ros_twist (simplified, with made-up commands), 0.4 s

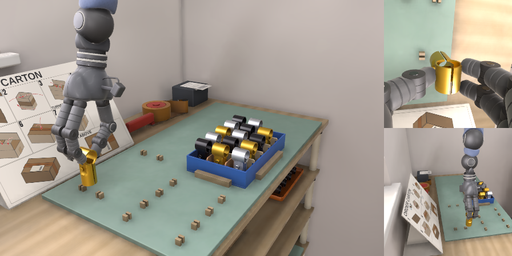R 584 -874 146, 23 3 -97, 96 13 24, 28, tips 0 -25 176, 15 25 178, -15 25 178. Base. Camera 949 -264 470, -70 -60 -38, -65 76 -1

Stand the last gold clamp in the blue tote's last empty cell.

twist: {linear: {x: -0.073, y: 0.024, z: 0.052}, angular: {x: 0.00, y: 0.00, z: 0.00}}
gripper: {position: 0.013}
thumb: {thumb_x: 0.000, thumb_y: 0.000, thumb_z: 0.000}
index: {index_x: 0.000, index_y: 0.000, index_z: 0.000}
middle: {middle_x: 0.000, middle_y: 0.000, middle_z: 0.000}
cmd_vel: {linear: {x: 0.000, y: 0.000}, angular: {z: 0.000}}
